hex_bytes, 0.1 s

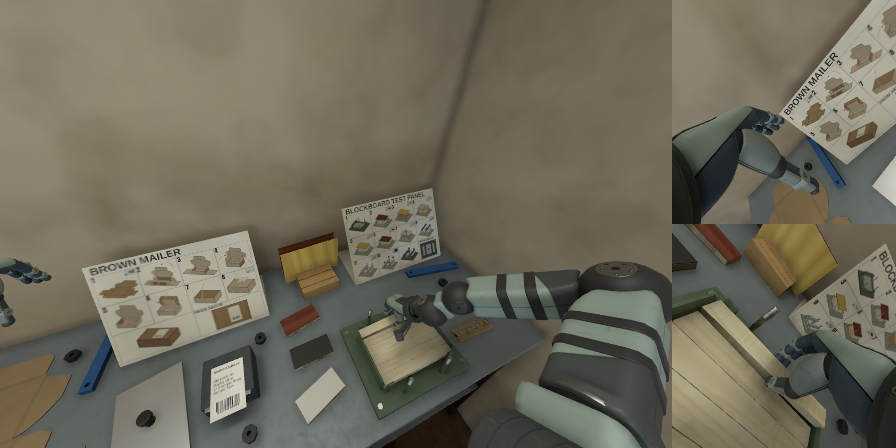R 175 649 374, 2 100 -1, -41 2 91, 19, tips 12 23 104, 19 55 105, 6 55 105, -9 36 46. L -573 359 249, 0 100 0, 38 0 -93, 81, tips 13 10 103, 18 -89 104, 3 -89 105, -11 -90 102. Base. Head -22 37. Camera 718, 0 60 80, 100 0 0

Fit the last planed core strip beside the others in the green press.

8027FF808800800800F168008008008008008008008008008008008007FC7FF802800800800000800800800800800800800800800800800800800800800800800
